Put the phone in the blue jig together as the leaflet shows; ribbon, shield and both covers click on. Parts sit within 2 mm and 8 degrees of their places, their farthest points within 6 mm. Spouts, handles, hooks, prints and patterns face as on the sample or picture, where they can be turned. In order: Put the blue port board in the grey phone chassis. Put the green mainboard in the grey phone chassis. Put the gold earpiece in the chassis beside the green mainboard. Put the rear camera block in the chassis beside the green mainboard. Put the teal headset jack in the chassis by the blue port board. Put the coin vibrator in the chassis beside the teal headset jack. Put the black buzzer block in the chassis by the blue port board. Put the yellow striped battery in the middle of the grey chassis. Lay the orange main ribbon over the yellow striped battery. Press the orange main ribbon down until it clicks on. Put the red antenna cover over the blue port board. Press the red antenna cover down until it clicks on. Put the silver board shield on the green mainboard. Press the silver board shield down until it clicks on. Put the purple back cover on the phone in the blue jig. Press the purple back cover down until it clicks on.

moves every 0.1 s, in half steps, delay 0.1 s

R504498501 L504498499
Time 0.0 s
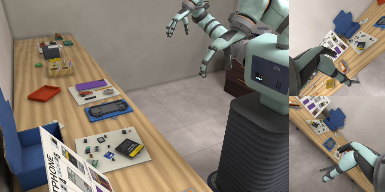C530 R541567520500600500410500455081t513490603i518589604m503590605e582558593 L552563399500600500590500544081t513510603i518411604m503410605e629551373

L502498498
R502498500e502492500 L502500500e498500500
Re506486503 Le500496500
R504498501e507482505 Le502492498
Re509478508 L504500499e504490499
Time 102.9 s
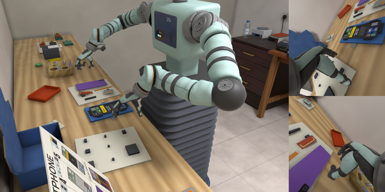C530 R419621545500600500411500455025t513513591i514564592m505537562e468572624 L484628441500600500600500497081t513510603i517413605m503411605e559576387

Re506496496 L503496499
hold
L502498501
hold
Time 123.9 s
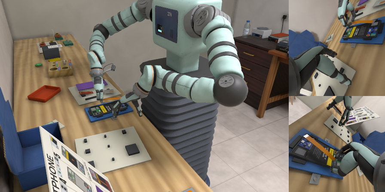C530 R450634478500600500515500401003t515527590i516547592m506538554e440576572 L484628441500600500600500497081t513510603i517413605m503411605e560573389

R500512469500464500500
R501514480497476501500
R502514492497486501500
R502508501
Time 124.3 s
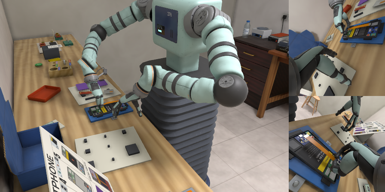C530 R449637471500600500542500409003t515527590i516547592m506538554e439575562 L484628441500600500600500497081t513510603i517413605m503411605e560573389

R503502504500498500500
R501498503
hold
hold
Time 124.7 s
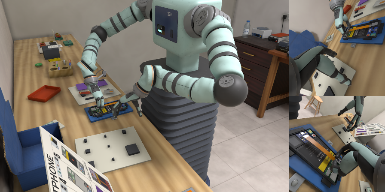C530 R450639470500600499544499410003t515527590i516547592m506538554e440576561 L484628441500600500600500497081t513510603i517413605m503411605e560573389

hold
R502504501500506500500
R500510500500512500500
R500510500499510502500
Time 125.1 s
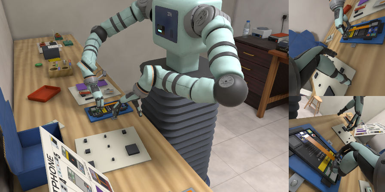C530 R450639470500600499543499410003t515527590i516547592m506538554e440576561 L484628441500600500600500497081t513510603i517413605m503411605e560573389

R502510501499506502500
hold
hold
hold
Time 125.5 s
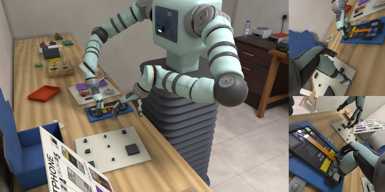C530 R449642470500600499538500407003t515527590i516547592m506538554e441578561 L484628441500600500600500497081t513510603i517413605m503411605e560573389

hold
hold
R499500502
R500502500
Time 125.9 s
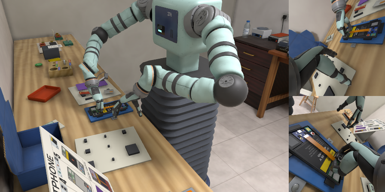C530 R449642470500600499538499407003t515527590i516547592m506538554e441578561 L484628441500600500600500497081t513510603i517413605m503411605e560573389

hold
R502498501t501504498i500497499
Rt501501500i500499500
Rt500499500i500501500
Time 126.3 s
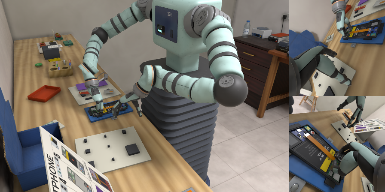C530 R449642470500600499538500407003t515527590i516547592m506538554e441578561 L484628441500600500600500497081t513510603i517413605m503411605e560573389

Rt500498500
Rt500497500i500503500
Ri499505500m500499503
Rt499500500m500499506
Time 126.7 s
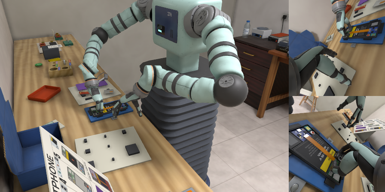C530 R449642470500600499538499407005t515526590i516549592m506538554e441578561 L484628441500600500600500497081t513510603i517413605m503411605e560573389

Rm500499506
Rm500500505
hold
Rm500500502
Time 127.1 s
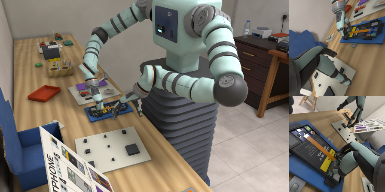C530 R449642470500600499538499407007t514525590i515553592m506536560e441578561 L484628441500600500600500497081t513510603i517413605m503411605e560573389

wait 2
Lt504497501i501496499
Lt528480501i501490496m500494499
Lt548454491i503477487m500482496
Lt545432474i504473481m500470489
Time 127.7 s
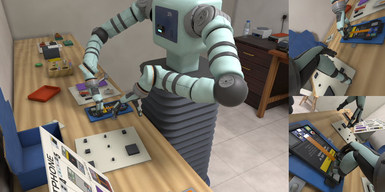C530 R449642470500600499538499407007t514525590i515553592m506536562e441578561 L484628441500600500600500497081t520506605i518409604m503410605e560573389

Lt515424461i504477481m501472486
Lt491442467m501482489
Lm500489491
Lt490490496i501500500m500496496
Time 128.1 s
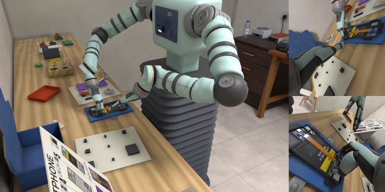C530 R449642470500600499538499407007t514525590i515553592m506536562e441578561 L484628441500600500600500497034t562427570i522384587m504378592e560573389

Lt493501504i501502502m500520512
Lt491508511i502513510m500567513
Lt484513513i502516511m501589481
Lt480515511i502517510m501569452
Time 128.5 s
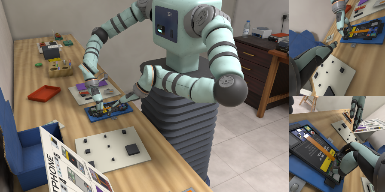C530 R449642470500600499538499407007t514525590i515553592m506536562e441578561 L484628441500600500600500497014t548419570i523387590m504398603e560573389

Lt484512507i501512506
Lt491505501i500506502
Lt497502500i499504501m500500493
Lt499501499i500499499m500499497
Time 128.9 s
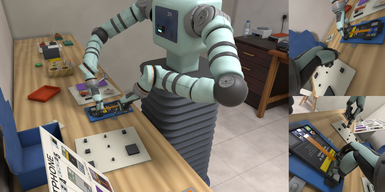C530 R449642470500600499538499407007t514525590i515553592m506536562e441578561 L484628441500600500600500497000t528433581i524409603m505467556e560573389

R500488504 Li500497498
R498472508 Li501496498
R487462525 Li501496498
R471462553500498500500
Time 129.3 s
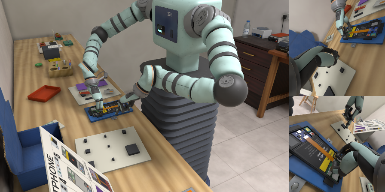C530 R449640470500600499538499407007t514525590i515553592m506536562e440577562 L484628441500600500600500497000t527434580i524411604m505466554e560573389

R458472580t500494501i499506500 L498496513
R449486598499496497500t499490501i498510499 L492496530i500497498
R443494606499494497500 L484498550i500497498
R442498607 L477498569i500497498
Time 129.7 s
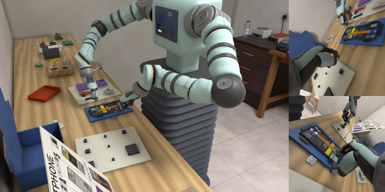C530 R440634486500600499540499408013t514521591i514558592m506536562e439571576 L483628444500600500600500497000t527434580i524411604m505466554e558575390

R444500604500496500500t500498499 L474496579i500497498
R447500597500496500500i500501500 L475498581i501497498
R458504580501496498500 L476504580i501497498
R471512559 L478514576i501496498e444542555
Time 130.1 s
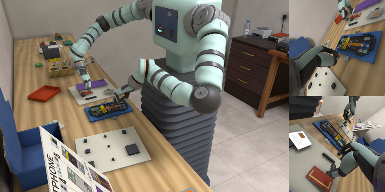C530 R428635508500600498542498409021t513516591i514563591m506536562e442568592 L477628460500600500600500497000t527434580i524411604m505466554e545587399

R483512534 L482524558
R494504513 L490534533
L498530513
L503514504i500497498
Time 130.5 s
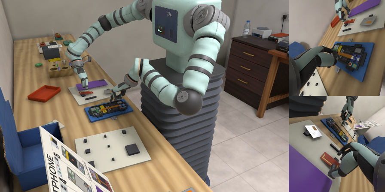C530 R423637517501600498543498410021t514516590i514563591m506536562e444568596 L473634472500600499600500497000t527434580i524411604m505466554e537595409

Li500497498
Li500497498
Li500497498
Li501497498
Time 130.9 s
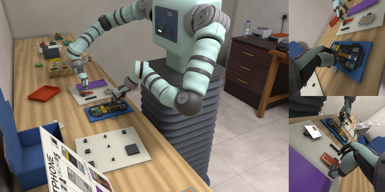C530 R423637517501600498543498410021t514516590i514563591m506536562e444568596 L473636473500600500600500497000t527434580i524411604m505466554e537596409

L503496499i501497498
R504496497 Li501497498
Li500496498
hold
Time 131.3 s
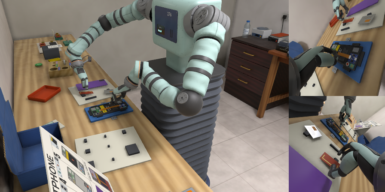C530 R423637516501600498543498410021t514516590i514563591m506536562e444568596 L473636473500600500600500497000t527434580i524411604m505466554e537596409

hold
L503506499
L504514500
L504516500i501497498
L504516500i501497498
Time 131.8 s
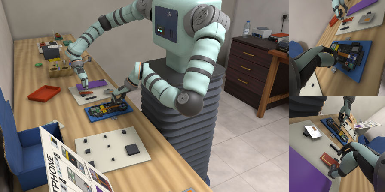C530 R423637516501600498543498410021t514516590i514563591m506536562e444568596 L473637473500600500600500497000t527434580i524411604m505466554e538596410

L503516499i501497498
L503516499i500497498
L503512499i500497498
Li501498497
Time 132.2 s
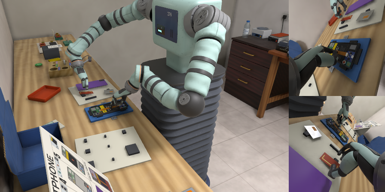C530 R423637516501600498543498410021t514516590i514563591m506536562e444568596 L473640473499600500600501497000t527434580i524409604m505466554e539597410

Li501498497
L500508500500500496500
L500506500
R501500498 L501502498i501501500
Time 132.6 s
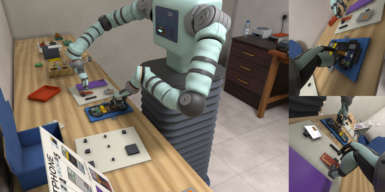C530 R423637516501600498543498410021t514516590i514563591m506536562e444568596 L474641473498600500600502497000t527434580i524406600m505466554e540597410

R501512498 L501488498
R499526497502500501500 L501470498
R502528496 L504452487i500501501e491480482
R504522497501500503500 L513448470e500470469
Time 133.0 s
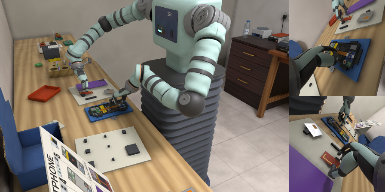C530 R423640516501600499543499410021t514516590i514563591m506536562e444570594 L473638473500600500600500497000t527434580i525407600m505466554e539596410

R503510499 L520460452i499501501e521464457
Rt500503500i500498500 L525478436i499501501e540458451
R503496499t500505500i500495500 L527486428i500500501
R503498499 L526488426
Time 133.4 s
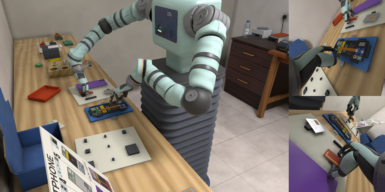C530 R423644516500600499543499410021t514516590i514563591m506536562e445572593 L477630463500600500600500497000t527434580i524408601m505466554e543589401

Ri501495500 L525490428
Rt501502500i501495500 L525490432
Rt500498500i500499500 L520490443
Rt500500499i500499499 L515492456
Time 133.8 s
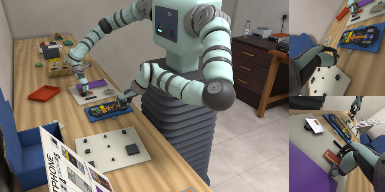C530 R423644516500600499543499410014t514520591i514558591m506536562e445572593 L482628447500600500600500496000t527434580i525408602m505466554e556578391

Rt500502499i500498499m500500497 L510494476
Rt500503499i500496499
L502498501
Rt500503499m500500497
